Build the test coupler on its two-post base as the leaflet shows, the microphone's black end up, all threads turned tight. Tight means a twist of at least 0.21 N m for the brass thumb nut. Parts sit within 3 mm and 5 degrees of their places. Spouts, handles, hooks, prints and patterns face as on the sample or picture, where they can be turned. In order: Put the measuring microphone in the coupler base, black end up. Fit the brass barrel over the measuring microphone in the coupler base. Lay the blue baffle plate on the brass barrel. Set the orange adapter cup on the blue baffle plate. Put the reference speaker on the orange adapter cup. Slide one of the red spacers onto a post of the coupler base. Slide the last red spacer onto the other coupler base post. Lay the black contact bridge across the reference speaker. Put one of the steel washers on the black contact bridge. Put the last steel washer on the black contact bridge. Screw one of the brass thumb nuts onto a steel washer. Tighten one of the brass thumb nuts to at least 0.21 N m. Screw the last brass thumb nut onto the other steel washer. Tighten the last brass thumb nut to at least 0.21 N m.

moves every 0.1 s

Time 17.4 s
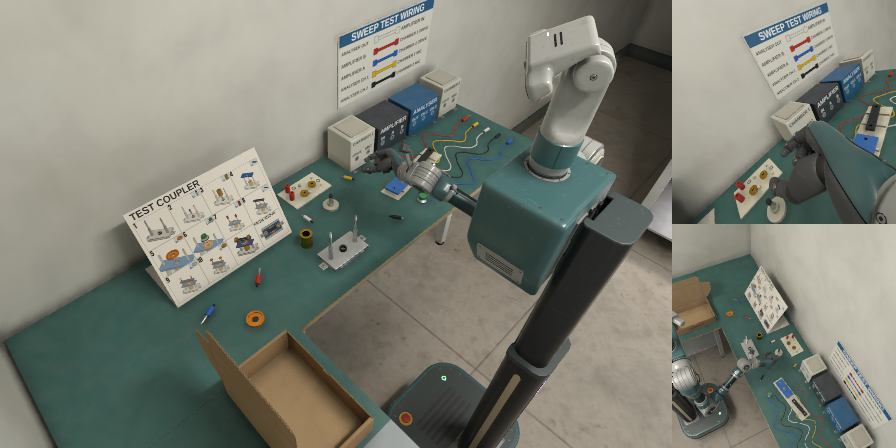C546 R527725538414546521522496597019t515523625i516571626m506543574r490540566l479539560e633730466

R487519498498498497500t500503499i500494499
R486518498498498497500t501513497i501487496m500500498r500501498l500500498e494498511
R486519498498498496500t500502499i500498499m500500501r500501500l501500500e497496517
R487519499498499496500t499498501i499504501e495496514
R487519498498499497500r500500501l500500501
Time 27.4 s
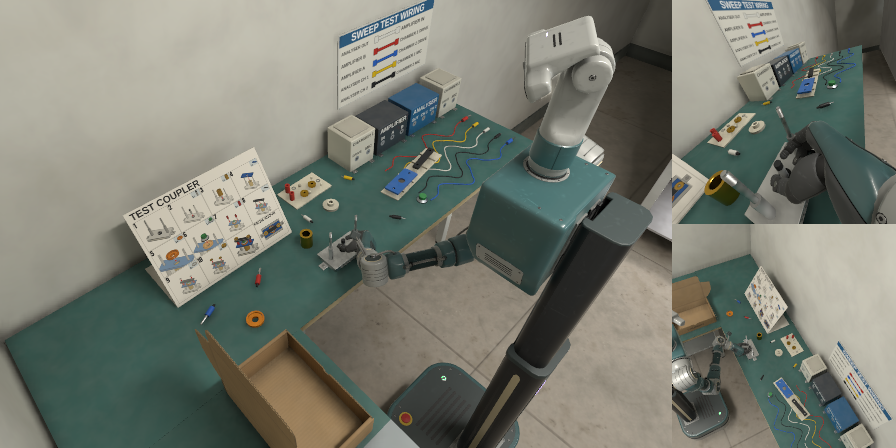C546 R510759489434556550560499580017t515524624i515569625m507544574r490540565l479539559e606728461

R511478493500496500500t500487500i500513500
R512470493500489500500
R511467497500483500500e529500526
R508468500500481500500e528497532
R504469503500480500500e524494533
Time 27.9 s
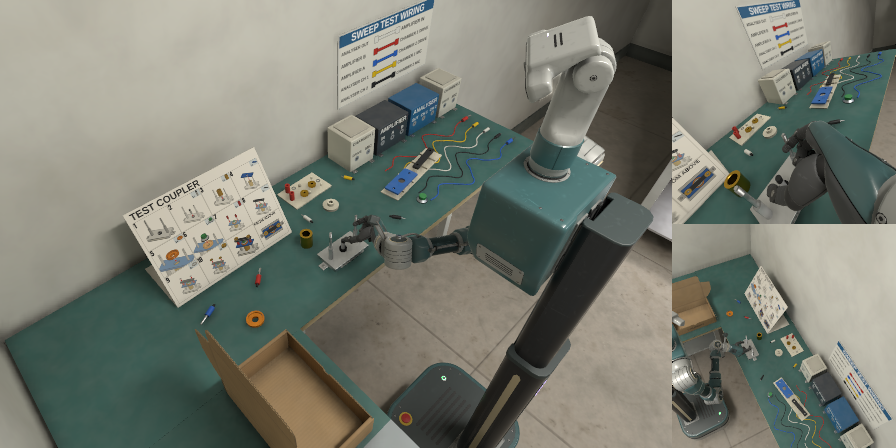C546 R515743487424557532538500592033t515514624i515580625m507543574r490540566l478539559e618728470

R500470505500480500500e521491533
R498472507500480500500e518488534
R495475509500481500500e516486535
R492478511500481501500e513483536
R489482513501480501500
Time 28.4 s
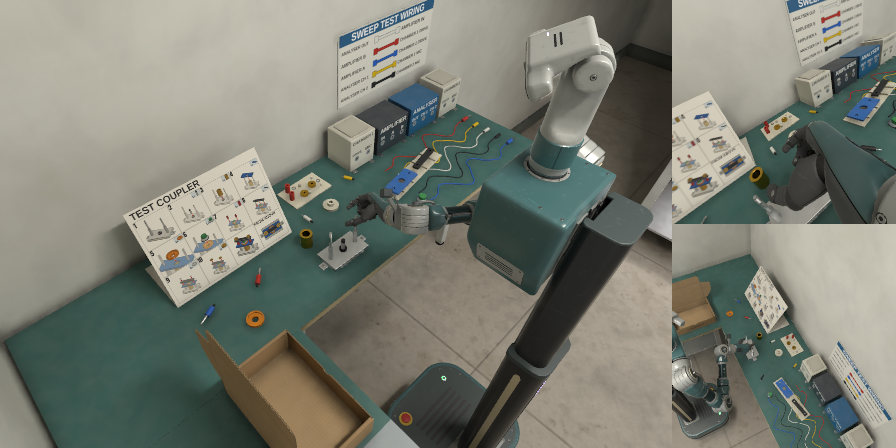C546 R512730491418557503503500600033t515513624i515580625m507543574r490540566l479539559e627722488

R486490515501480500500
R483498516500480500500
R482505516500480500500
R482511515500480500500e503477529
R483516513500481500500e499477526
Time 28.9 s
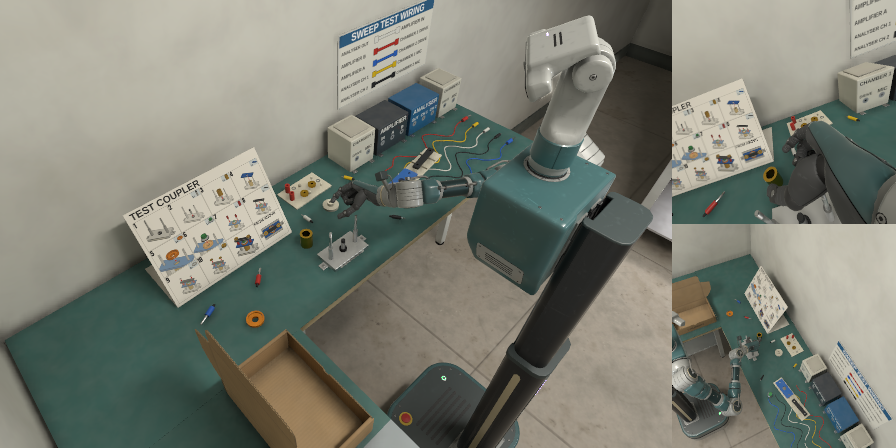C546 R504731499422557474467499595033t515513624i515580625m507543574r490540566l479539559e630711504

R484518512500482500500
R487516509500484500500
R490513507500488500500
R494509504500492500500
hold
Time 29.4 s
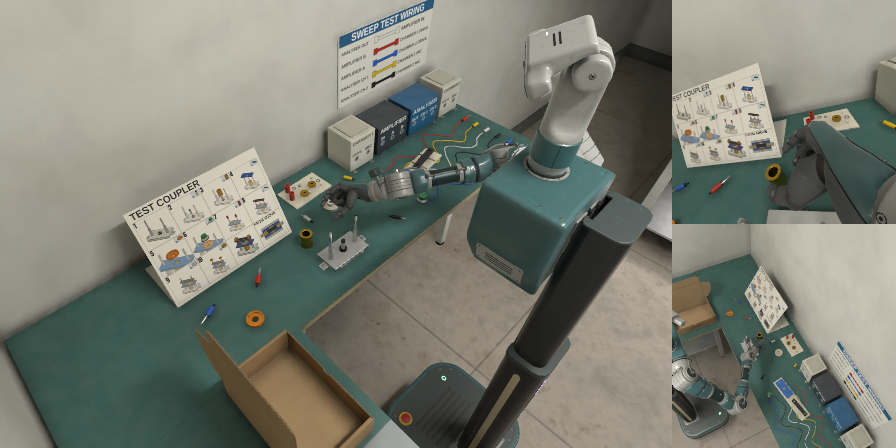C546 R498738503430556457447499585033t515513624i515580625m507543574r490540566l479539559e627702513

R500501499
hold
hold
Re501504497
Re503514488
Re504521480
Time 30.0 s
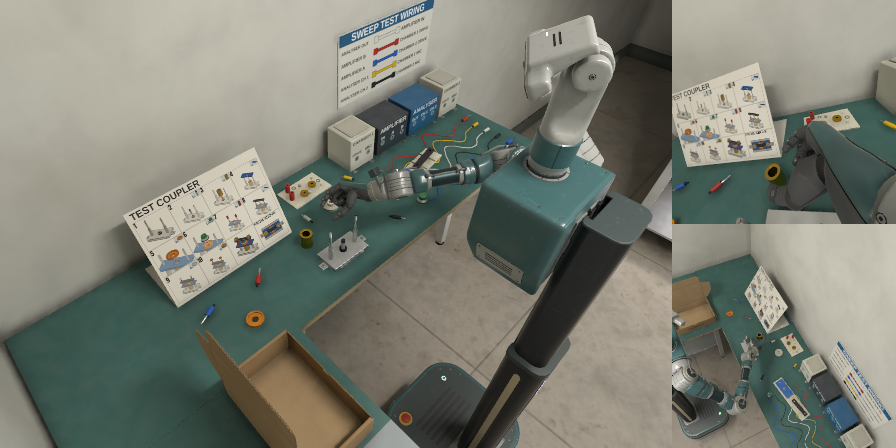C546 R498738503430557457447499585033t515513624i515580625m507543574r490540566l479539559e627705511

Re503524475
Re502524473
Re500524471
R500499499500500500500e498523469
Re496522467
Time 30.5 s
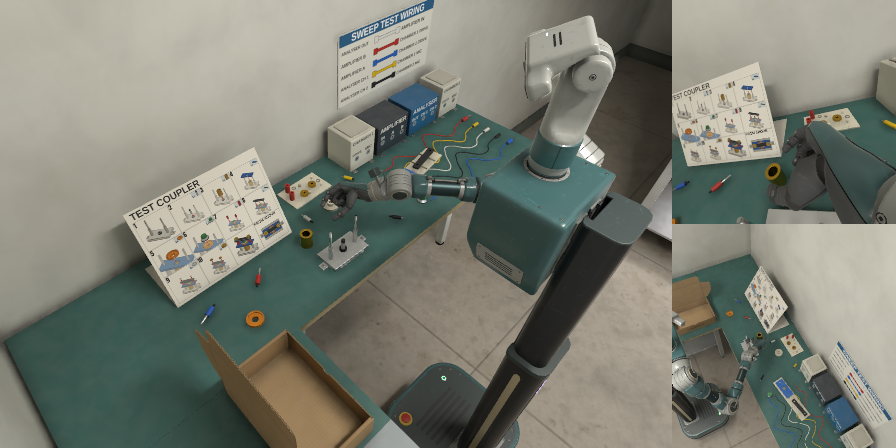C546 R499738503430557457447500585033t515513624i515580625m507543574r490540566l479539559e628717496

Re493521464
R499500498e491520462
Re491514469
R500500499
hold
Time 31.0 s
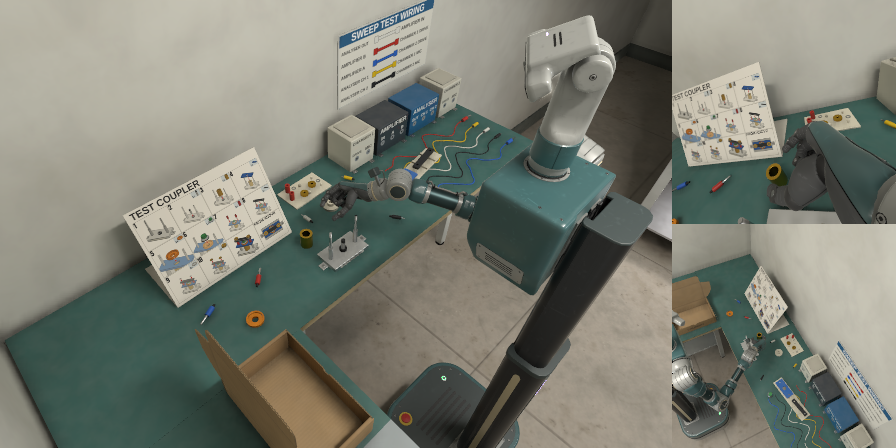C546 R498738502430557457447500585033t515513624i515580625m507543574r490540566l479539559e624725481

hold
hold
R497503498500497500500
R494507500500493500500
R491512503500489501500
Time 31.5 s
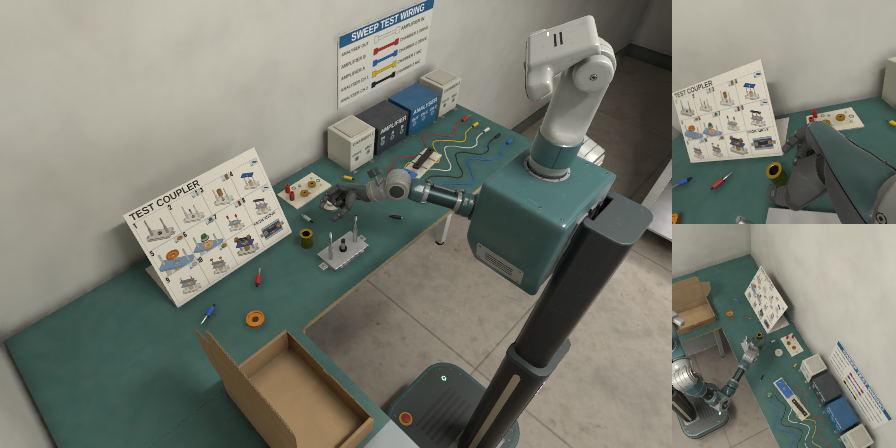C546 R497739503432557453443500582033t515513624i515580625m507543574r490540566l479539559e624723485

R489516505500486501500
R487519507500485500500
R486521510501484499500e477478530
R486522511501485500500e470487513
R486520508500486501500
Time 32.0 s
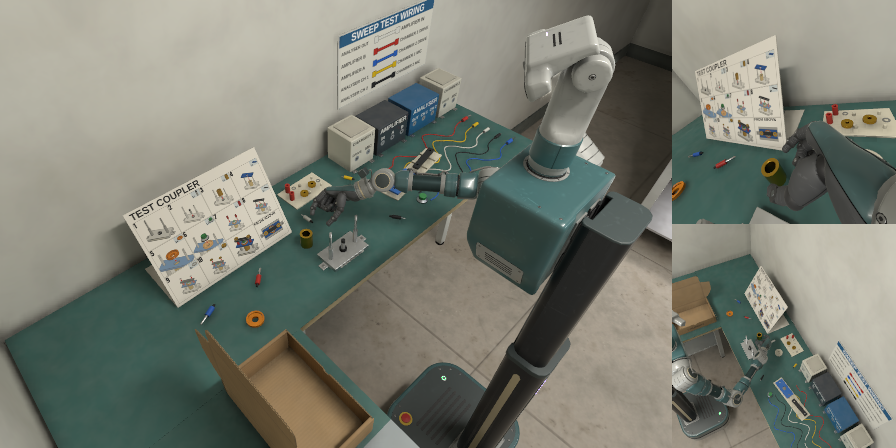C546 R491750507447557437424500565033t515513624i515580625m507543574r490540566l479539559e615713500

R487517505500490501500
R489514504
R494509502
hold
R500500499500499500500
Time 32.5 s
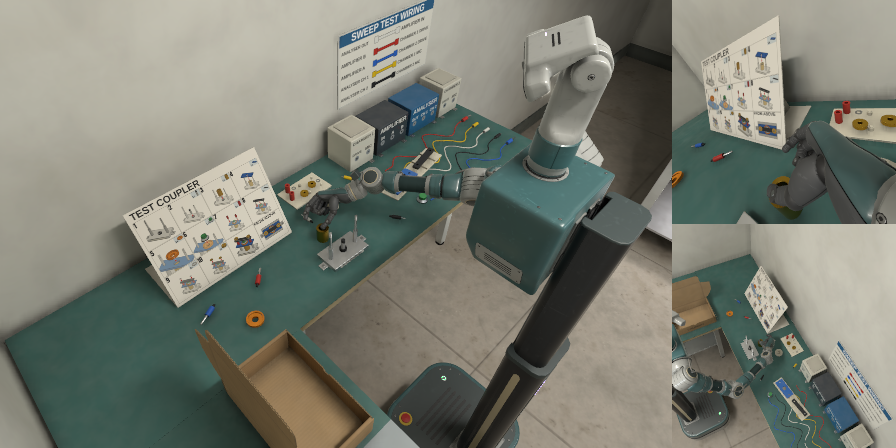C546 R487757510452556433418499558033t515513624i515580625m507543574r490540566l479539559e604712497

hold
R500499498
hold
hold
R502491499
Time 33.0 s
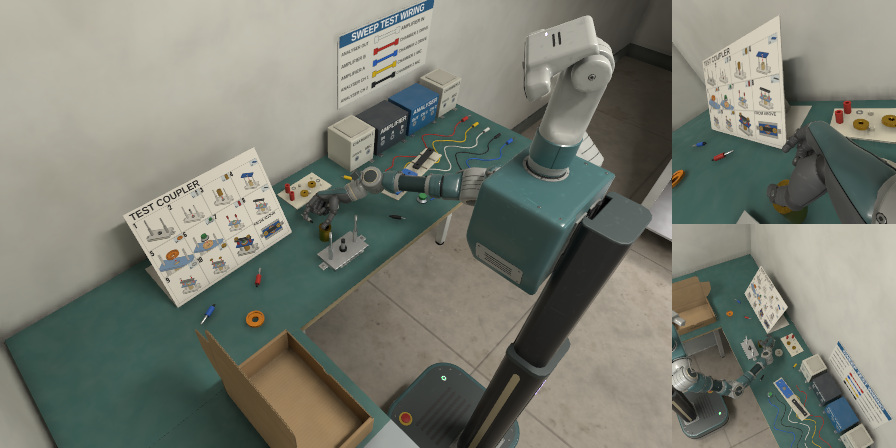C546 R487757509453556432418500557033t515513624i515580625m507543574r490540566l479539559e604712497

R505484500501501500500
R514489502501505500500
R522500503500510499500
R524506503500515499500
R521505502500517500500
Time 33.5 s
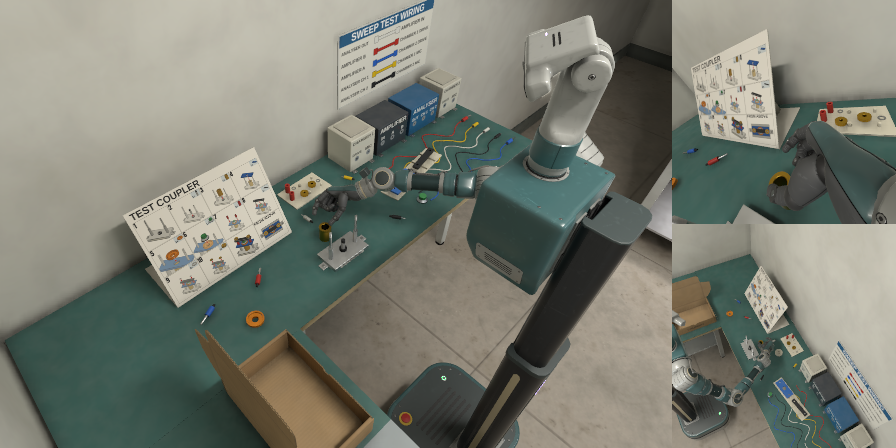C546 R495754512445557440426500567033t515513624i515580625m507543574r490540566l479539559e617714500

R519504501500517501500
R518503501500516500500
R519504502500511500500
R518505503500505500500
R511503503
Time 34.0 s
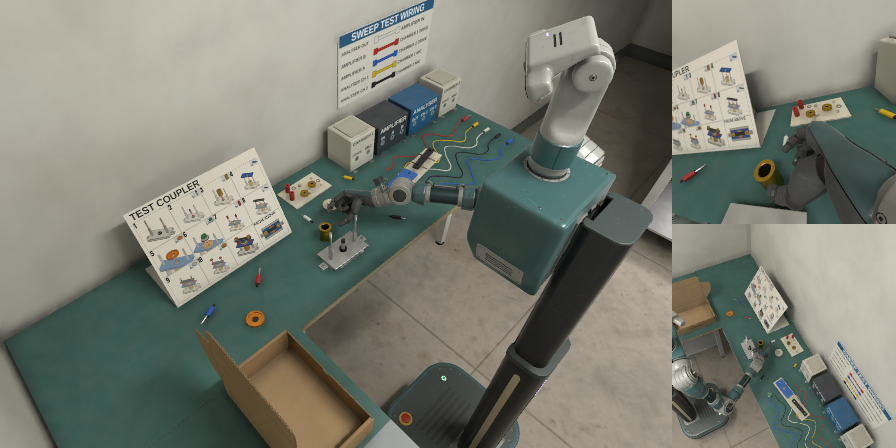C546 R504756513432557453443499582033t515513624i515580625m507543574r490540566l479539559e629720492

R504501501
hold
hold
hold
hold
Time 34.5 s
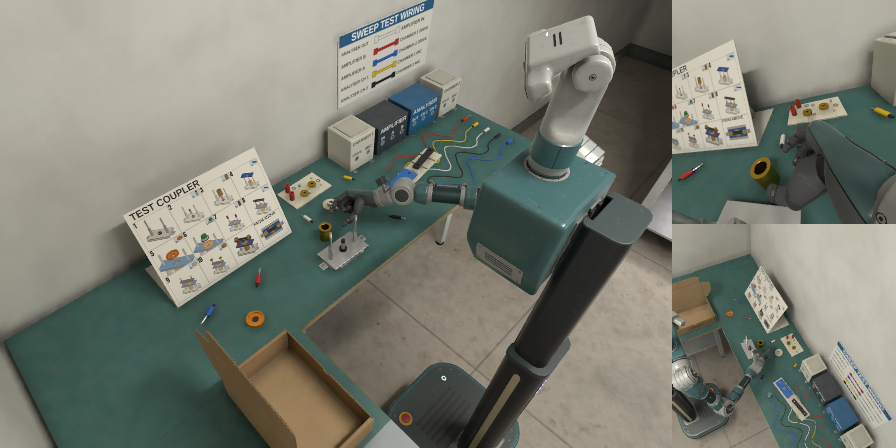C546 R505756514432557453443499582033t515513624i515580625m507543574r490540566l479539559e630720492

R492502493
R484504487
R480506485
R483508487
R487509490
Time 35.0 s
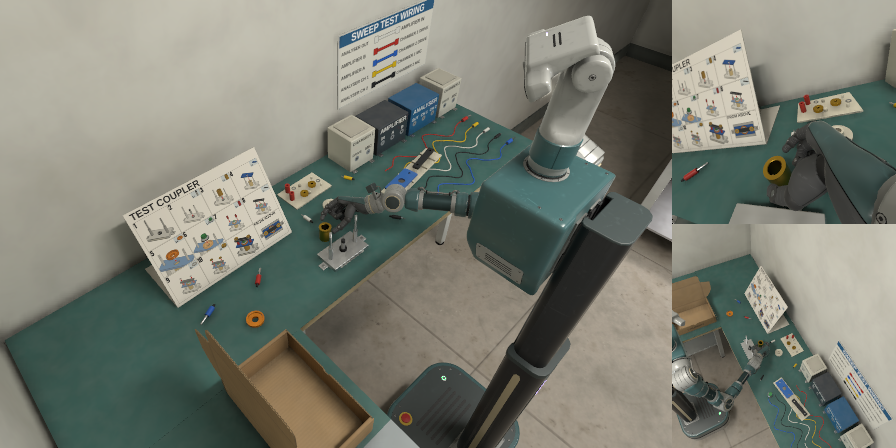C546 R497760509432557453443499582033t515513624i515580625m507543574r490540566l479539559e623722488

R492509493
R496505496
hold
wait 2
Rt500506500i500495500
hold
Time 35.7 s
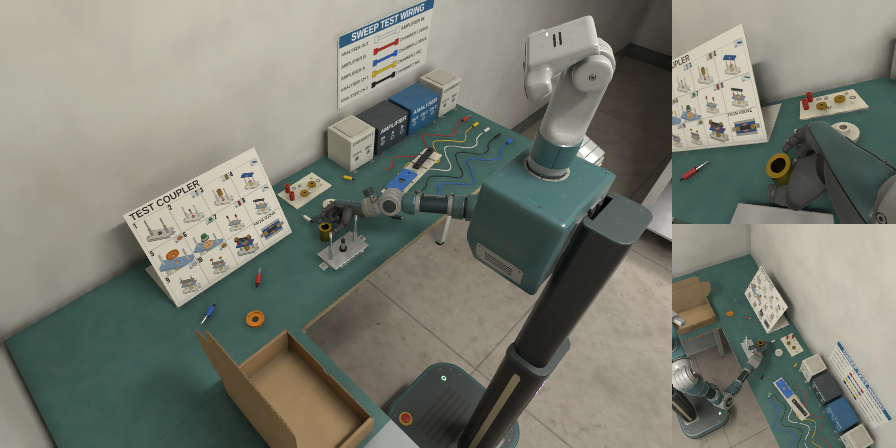C546 R496762508432557453443499582032t515515624i515579625m507543574r490540566l479539559e621722487

R500500498t500506500i500495500
Rt500504500i500496500
Rt500504500i500496500
Rt500499500i500496500
Rt500500499i499500500
Rt501508499i501493499m500500499r500500499l500500499
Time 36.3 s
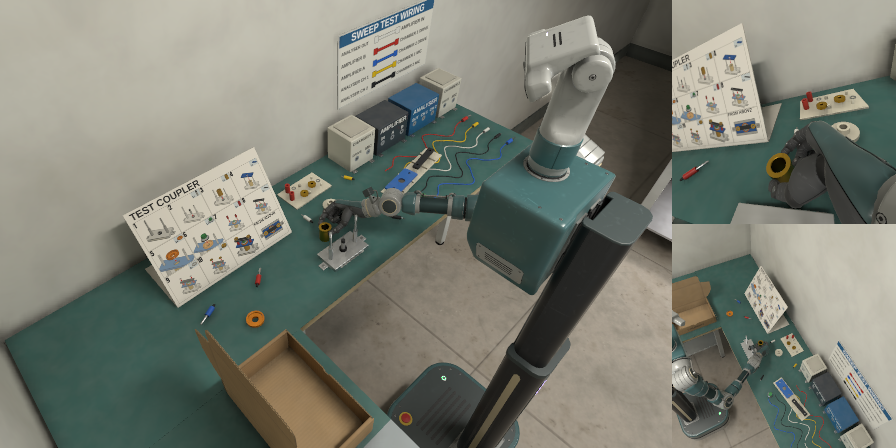C546 R496762508432557453443499582024t515519624i515573625m507543574r490540566l478539559e621722487

Rt501516497i501486497m500500497r500500497l500500497
Rt501520496i502481495l501500497
Rm500500497r500500497
Rt502520495i503480495m500500497r500500497l501501498
Ri503481495m500500497l501501498
Rm500500497r500500497l500500498
Rm500500497l500500498
